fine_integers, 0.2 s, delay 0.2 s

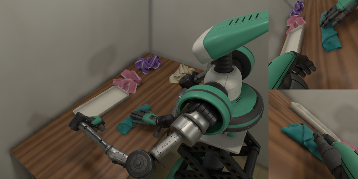R 376 126 772, 37 -3 -93, 93 -7 37, 29, tips 55 104 74, 26 143 97, 4 153 102, -17 142 101, -40 123 85. L 504 352 866, 2 -1 -100, -26 97 -1, 51, tips 14 -14 124, 21 -79 125, 4 -80 126, -13 -80 122, -28 -82 109. Base. Camera -70 814 1708, 46 -63 -62, -83 -56 -4
37565,12587,77224,20794,19336,3611,2937,5550,10380,7384,2629,14319,9651,438,15314,10230,-1733,14185,10144,-3970,12314,8496,50406,35215,86650,-4056,31006,-155,5083,1444,-1361,12416,2084,-7937,12529,380,-7952,12554,-1272,-8009,12198,-2758,-8188,10913,0,0,0

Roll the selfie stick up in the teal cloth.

37605,12636,76156,20789,19344,3613,2930,5588,10392,7431,2634,14321,9648,442,15325,10218,-1805,14502,9726,-4040,12236,8517,50405,35216,86654,-4057,31006,-156,5102,1425,-1287,12414,2083,-7981,12524,416,-7994,12553,-1276,-8027,12201,-2722,-8152,10890,-15,-2,0
